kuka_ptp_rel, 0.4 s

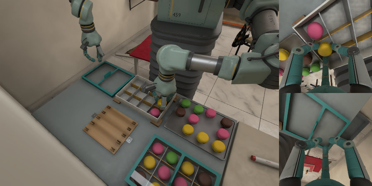R joints 107 83 -116 133 -125 98 -57, 318 -386 119, 0 0 -100, -23 -97 0, 21, tips 0 -19 147, 16 9 146, -16 9 147. L joints 79 16 -97 109 -134 101 -38, 404 5 44, 0 0 -100, -20 -98 1, 38, tips 0 25 146, 24 -14 146, -24 -14 146. Torso joints 464. Base. Camera 801 77 553, -60 -28 -75, -40 92 -2

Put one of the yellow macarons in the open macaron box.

R: GRIP(21.5)
L: GRIP(44.7)
L: SET_thumb({thumb_x 0.0, thumb_y 4.3, thumb_z 0.1})
L: SET_index({index_x 4.3, index_y -1.9, index_z 0.3})
L: SET_middle({middle_x -4.5, middle_y -3.3, middle_z 0.3})
